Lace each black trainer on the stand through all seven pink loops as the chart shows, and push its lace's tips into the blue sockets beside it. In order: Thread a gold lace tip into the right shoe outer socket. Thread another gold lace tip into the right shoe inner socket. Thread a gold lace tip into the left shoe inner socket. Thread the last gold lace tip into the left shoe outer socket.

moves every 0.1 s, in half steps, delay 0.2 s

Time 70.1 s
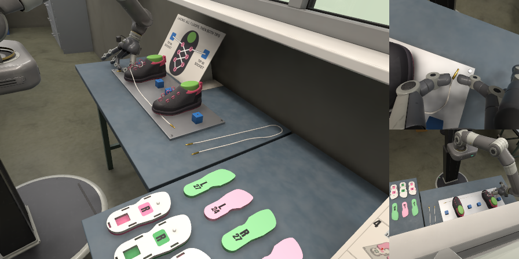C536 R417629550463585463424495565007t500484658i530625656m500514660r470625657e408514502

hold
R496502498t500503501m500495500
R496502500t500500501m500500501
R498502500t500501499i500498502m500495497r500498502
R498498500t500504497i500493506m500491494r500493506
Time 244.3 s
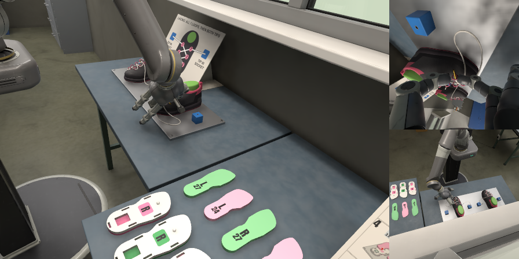C536 R488615451499576565415533460013t500481658i530624658m500517660r470624658e429487426

R499506508
hold
hold
hold
hold
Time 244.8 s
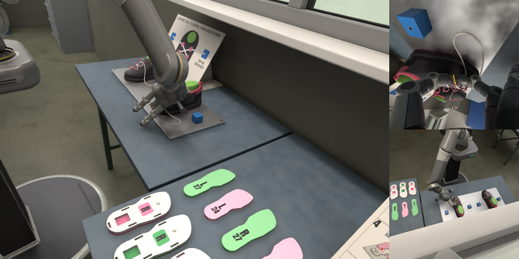C536 R488617453497577564415531458013t500481658i530625657m500517660r470624657e430488427

R500502502t500505500m500495500
hold
R500502502
Rt500504500m500495500
R500502502t500503500
R500502500t500503500m500496500
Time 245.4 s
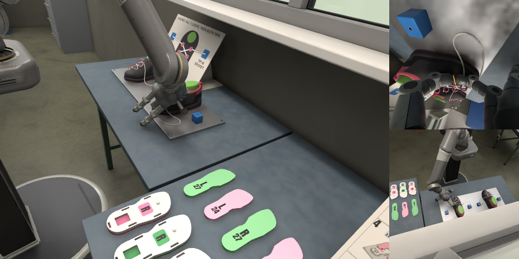C536 R488617453497577564415532458003t500486658i530625657m500512660r470624657e430488427

R502502496500502502500t500504500m500499500
R505502492498504506500t500499500
R505512488491510517500t500502498i500499501m500495498r500499501
R503522486486514523500t500503498i500495504m500493497r500495504
R503524490485514521500t500504498i500493506r500493506
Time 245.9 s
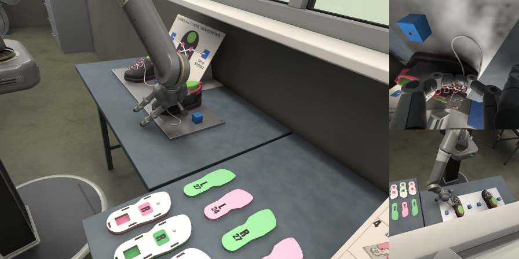C536 R488619451494578562411525461000t500488658i530624657m500509660r470624657e431490429

R499522492487512517500t500504498i500493506m500493497r500493506
R498512498493506509500i500492506m500492496r500492506
Rt500505497i500493505
Rt500506497m500491495r500495504
Ri500493504m500490494r500493504
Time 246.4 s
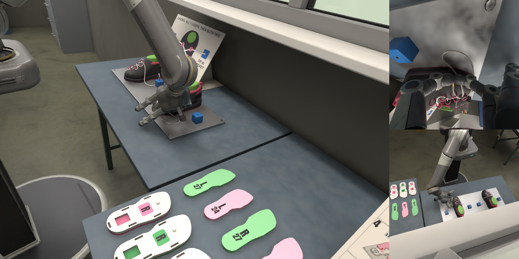C536 R488623449489582556406510467000t500488658i530613666m500508660r470613666e434493433

R500502502t500507496i500492505r500493504
Rt500503498i500497502m500495497r500498501
R500500500t500499500i500504497m500499500r500505497
R500500498t500498500m500501500
Rt500497500m500503500
